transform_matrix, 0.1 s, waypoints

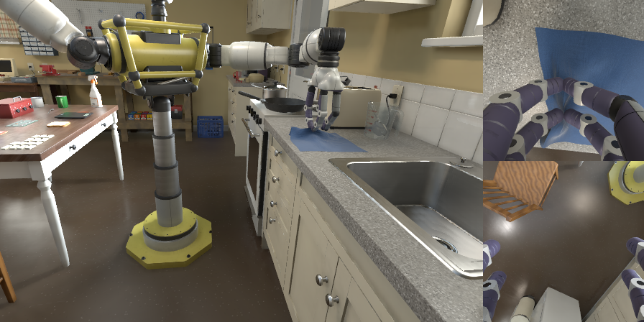R 384 -813 1337, 0 0 -100, 0 100 0, 202, tips 29 -117 235, 29 116 235, -29 116 235, -29 -116 235. L 828 372 966, 0 0 -100, 92 -39 0, 0, tips 29 9 235, 29 -10 236, -29 -11 236, -29 13 236. Camera 1513 -587 1246, -73 57 -38, 61 79 3
right matrix: -1.000 0.000 0.000 0.384 0.000 1.000 0.000 -0.813 0.000 0.000 -1.000 1.337; gripper: 0.202; thumb: 0.029 -0.117 0.235; index: 0.029 0.116 0.235; middle: -0.029 0.116 0.235; ring: -0.029 -0.116 0.235
left matrix: 0.391 0.920 0.002 0.828 0.920 -0.391 -0.003 0.372 -0.001 0.003 -1.000 0.966; gripper: 0.000; thumb: 0.029 0.009 0.235; index: 0.029 -0.010 0.236; middle: -0.029 -0.011 0.236; ring: -0.029 0.013 0.236

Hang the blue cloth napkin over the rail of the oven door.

right matrix: -1.000 -0.001 0.000 0.385 -0.001 1.000 0.000 -0.813 0.000 0.000 -1.000 1.337
left matrix: 0.392 0.920 0.009 0.828 0.920 -0.392 0.010 0.372 0.013 0.004 -1.000 0.973; thumb: 0.030 -0.011 0.225; index: 0.029 0.022 0.220; middle: -0.029 0.021 0.220; ring: -0.029 -0.018 0.221
